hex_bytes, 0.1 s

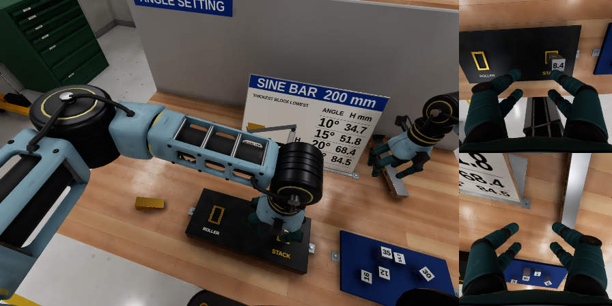R 444 506 323, -1 100 0, 100 1 -8, 50, tips 18 -33 131, 19 33 131, -19 33 131, -19 -33 131. L 94 469 151, 1 100 0, 94 -1 -35, 43, tips 19 30 131, 19 -30 131, -19 -30 131, -19 30 131. Base. Camera 1515, 0 80 60, 100 0 0

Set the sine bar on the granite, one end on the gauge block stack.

8678AD8348008008008D48008008008008008008008008008008008007D57098337F98058E29A9800800800800800800800800800800800800800800800
